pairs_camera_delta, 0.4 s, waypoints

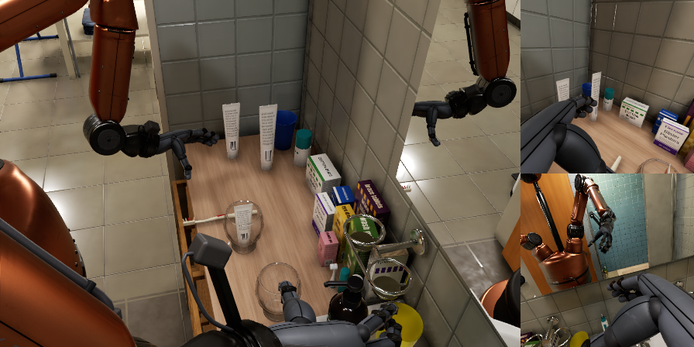R 72 121 465, 24 -17 96, 96 21 -20, 81, tips 13 -10 103, 18 89 104, 3 90 105, -11 90 102. L -114 -29 1048, 77 62 16, -33 59 -74, 81, tips 13 31 89, 18 -110 90, 3 -111 91, -11 -111 87. Camera 860, 1 -76 -65

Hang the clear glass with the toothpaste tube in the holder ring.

R: position x=+0 y=+0 z=+0 | L: position x=+24 y=+76 z=+20 rotation rx=+2.4 ry=-0.7 rz=+2.4 thumb thumb_x=+0 thumb_y=-1 thumb_z=+1 index index_x=+0 index_y=-1 index_z=+0 middle middle_x=+0 middle_y=+0 middle_z=+0 ring ring_x=+0 ring_y=+0 ring_z=+0
